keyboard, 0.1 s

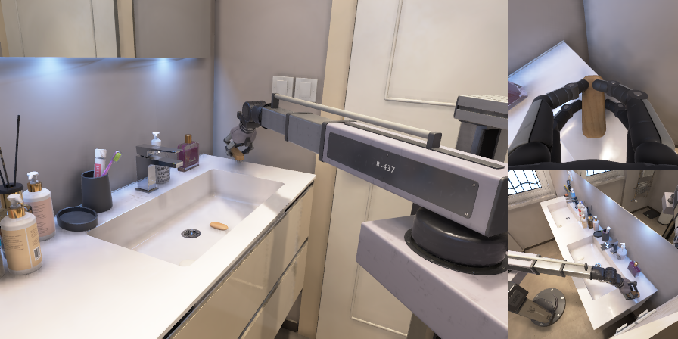R -56 379 1391, -28 73 62, 91 0 41, 5, tips 18 -14 143, 18 7 142, -18 23 146, -18 -23 146. Camera 1260, 1 31 95, 100 -5 0

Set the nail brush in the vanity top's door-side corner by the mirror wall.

> a9 w6 q4 x1 thumb 0 3 -1 index 0 -5 -2 middle 0 -4 -2 ring 0 4 -2
